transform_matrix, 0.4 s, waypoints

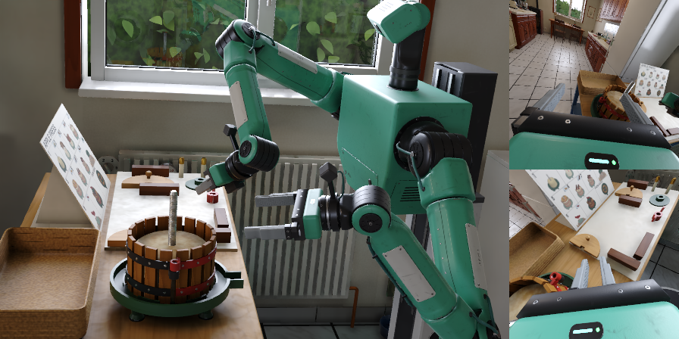R 544 -13 207, 44 -64 -63, -83 -56 -1, 22. L 539 417 313, 88 -42 -20, -41 -91 13, 110. Base. Camera 889 1539 801, -27 -91 -32, -96 26 7
right matrix: 0.344 -0.831 0.436 0.544 -0.527 -0.556 -0.643 -0.013 0.777 -0.008 -0.629 0.207; gripper: 0.022
left matrix: 0.232 -0.406 0.884 0.539 0.032 -0.905 -0.424 0.417 0.972 0.126 -0.197 0.313; gripper: 0.110
base: 0.000 0.000 0.000

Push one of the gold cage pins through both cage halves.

right matrix: 0.342 -0.838 0.425 0.527 -0.532 -0.545 -0.648 -0.137 0.775 -0.004 -0.632 0.203; gripper: 0.025
left matrix: 0.233 -0.405 0.884 0.539 0.031 -0.906 -0.423 0.417 0.972 0.126 -0.198 0.313
